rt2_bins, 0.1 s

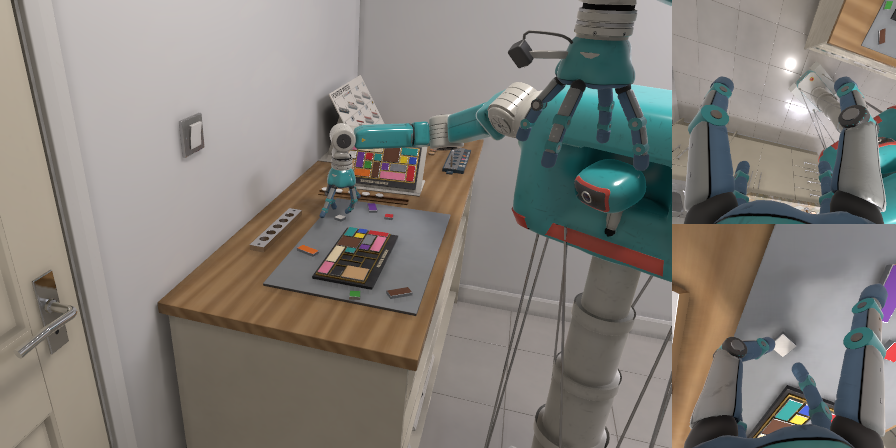R 104 -737 46, 0 0 -100, -19 98 0, 31, tips 0 -22 123, 92 0 112, 0 22 123, -92 0 112. L 480 58 501, 0 0 -100, 0 -100 0, 126, tips 0 73 123, 73 0 123, 0 -73 123, -73 0 123. Base. Camera 1136 318 695, -62 -65 -43, -73 69 2

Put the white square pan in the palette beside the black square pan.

0 129 128 123 128 128 128 192 128 128 128 128 128 128 128 128 128 128 128 128 128 128 128 128 128 128 0 128 128 128 128 128 128 128 128 128 128 128 128 128 128 128
